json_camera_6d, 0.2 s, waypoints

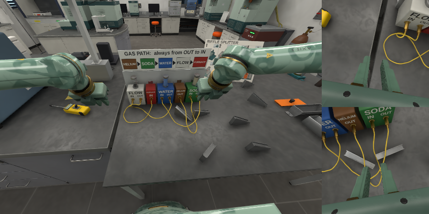R 189 -42 482, -3 36 93, 100 -7 5, 22. L -254 -18 472, -2 36 93, 100 -6 4, 22. Base. Camera 493, 0 -70 -71
{"right": {"position": [0.189, -0.042, 0.482], "rotation": [-0.083, -0.931, 0.355, 0.996, -0.068, 0.055], "gripper": 0.022}, "left": {"position": [-0.254, -0.018, 0.472], "rotation": [-0.071, -0.932, 0.356, 0.997, -0.060, 0.041], "gripper": 0.022}, "base": [0.000, 0.000, 0.000]}

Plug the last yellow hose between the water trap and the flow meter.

{"right": {"position": [0.213, -0.034, 0.473], "rotation": [-0.083, -0.937, 0.339, 0.996, -0.069, 0.053], "gripper": 0.022}, "left": {"position": [-0.273, -0.009, 0.442], "rotation": [-0.072, -0.936, 0.344, 0.997, -0.058, 0.051], "gripper": 0.022}, "base": [0.000, 0.000, 0.000]}
